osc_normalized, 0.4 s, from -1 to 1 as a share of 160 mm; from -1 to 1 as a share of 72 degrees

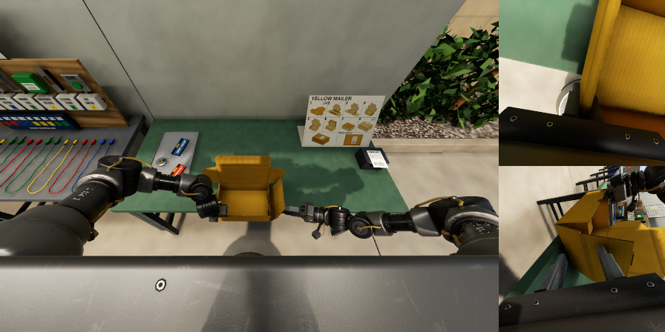R 371 -166 83, 28 88 -37, 1 39 92, 52. L 376 148 23, 18 0 -98, -1 -100 0, 9. Base. Head 0 56. Camera 121 0 812, 56 0 -83, 0 -100 0

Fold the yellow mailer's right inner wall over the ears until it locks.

[0.016, 0.367, -0.014, -0.008, 0.032, 0.068, -0.49, 0.000, 0.000, 0.000, 0.000, 0.000, 0.000, 0.93, 0.000, 0.000, 0.000, 0.000, 0.000]
